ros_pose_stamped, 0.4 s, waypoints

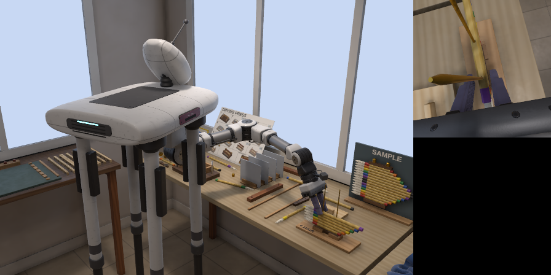R 322 -614 884, -17 -47 -86, -94 34 0, 26. Base. Camera -1072 -856 1665, 83 45 -33, 48 -88 -1
pose: {position: {x: 0.3217, y: -0.6141, z: 0.8837}, orientation: {x: 0.553, y: -0.791, z: 0.149, w: 0.214}}
gripper: {position: 0.0263}
base: {forward: 0.0000, left: 0.0000, turn_left: 0.000}

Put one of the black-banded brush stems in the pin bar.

pose: {position: {x: 0.4460, y: -0.5576, z: 0.9506}, orientation: {x: 0.563, y: -0.786, z: 0.149, w: 0.207}}
